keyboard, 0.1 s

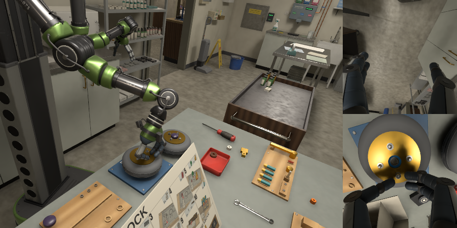R -12 566 632, 3 100 0, 67 -3 75, 18, tips 0 -18 129, 12 17 131, -12 17 131. L -275 454 1492, 7 99 12, -92 1 40, 126, tips 0 75 145, 12 -74 147, -12 -74 147. Base. Camera 648, 6 50 86, 99 -12 0

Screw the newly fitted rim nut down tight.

R> f1 w1 q13
